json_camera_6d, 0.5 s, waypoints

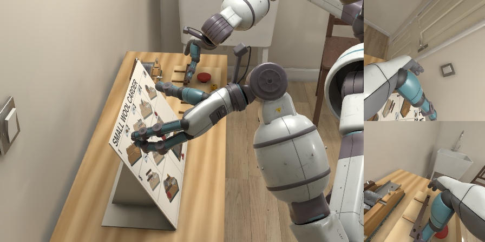R 24 -207 1882, -34 78 53, 0 -56 83, 119, tips 22 -36 139, 30 151 139, 5 152 140. L -64 -20 1065, -92 -8 39, 30 -79 54, 119, tips 21 13 152, 30 -130 154, 6 -130 154. Base. Camera 923, 0 -83 -55
{"right": {"position": [0.024, -0.207, 1.882], "rotation": [-0.941, -0.280, -0.188, 0.002, -0.563, 0.827], "gripper": 0.119, "thumb": [0.022, -0.036, 0.139], "index": [0.030, 0.151, 0.139], "middle": [0.005, 0.152, 0.140]}, "left": {"position": [-0.064, -0.020, 1.065], "rotation": [-0.267, -0.614, -0.743, 0.297, -0.786, 0.543], "gripper": 0.119, "thumb": [0.021, 0.013, 0.152], "index": [0.030, -0.130, 0.154], "middle": [0.006, -0.130, 0.154]}, "base": [0.000, 0.000, 0.000]}

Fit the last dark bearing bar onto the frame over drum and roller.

{"right": {"position": [0.014, -0.182, 1.899], "rotation": [-0.942, -0.283, -0.180, 0.009, -0.556, 0.831], "gripper": 0.119, "thumb": [0.022, -0.036, 0.139], "index": [0.030, 0.151, 0.140], "middle": [0.005, 0.152, 0.140]}, "left": {"position": [-0.064, -0.020, 1.065], "rotation": [-0.267, -0.614, -0.743, 0.297, -0.786, 0.543], "gripper": 0.119, "thumb": [0.021, 0.013, 0.152], "index": [0.030, -0.130, 0.154], "middle": [0.006, -0.130, 0.154]}, "base": [0.000, 0.000, 0.000]}
